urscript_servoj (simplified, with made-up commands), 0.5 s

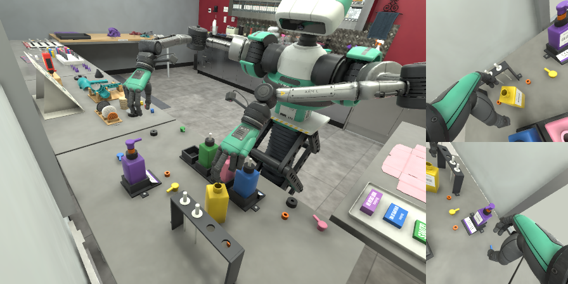R joints 112 62 -107 89 101 -51 -4, 586 -286 234, -1 1 -100, 88 48 0, 43, tips 15 18 124, 24 75 125, 7 76 125, -10 40 66, -21 39 59. L joints 114 40 -114 109 61 -65 84, 535 104 185, 0 0 -100, -100 -8 0, 83, tips 15 2 124, 24 -96 126, 6 -96 125, -10 -40 66, -22 -39 60. Torso joints 271. Base. Camera 901 392 561, -61 -59 -53, -73 68 8
right: servoj([1.9598, 1.0887, -1.8747, 1.5577, 1.7644, -0.8846, -0.0762])
right: rq_move(142)
right: set_thumb([0.015, 0.018, 0.124])
right: set_index([0.024, 0.075, 0.125])
right: set_middle([0.007, 0.076, 0.125])
right: set_ring([-0.010, 0.040, 0.066])
right: set_little([-0.021, 0.039, 0.059])
left: servoj([1.9828, 0.6939, -1.9890, 1.9105, 1.0596, -1.1402, 1.4660])
left: rq_move(35)
left: set_thumb([0.015, 0.002, 0.124])
left: set_index([0.024, -0.096, 0.126])
left: set_middle([0.006, -0.096, 0.125])
left: set_ring([-0.010, -0.040, 0.066])
left: set_little([-0.022, -0.039, 0.060])
set_torso([0.271])
set_base([0.000, 0.000, 0.0000])

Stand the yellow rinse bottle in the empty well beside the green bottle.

right: servoj([1.9680, 1.0890, -1.8789, 1.5611, 1.7650, -0.8861, -0.0726])
right: rq_move(141)
right: set_thumb([0.014, 0.017, 0.125])
right: set_little([-0.021, 0.039, 0.060])
left: servoj([1.8656, 0.3567, -1.9284, 1.5160, 1.1989, -1.6142, 2.0955])
left: rq_move(34)
left: set_index([0.024, -0.095, 0.126])
left: set_ring([-0.010, -0.041, 0.066])
left: set_little([-0.021, -0.039, 0.060])
set_torso([0.269])
